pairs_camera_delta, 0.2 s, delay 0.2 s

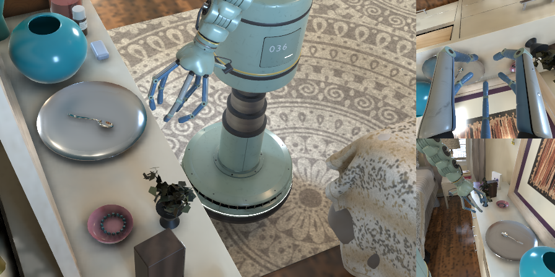R -101 -72 1556, -46 76 46, -53 18 -83, 66, tips 0 -39 192, 37 -12 192, 23 32 192, -23 32 192, -37 -12 192. Camera 1275, 6 -66 -75

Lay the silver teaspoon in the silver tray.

done
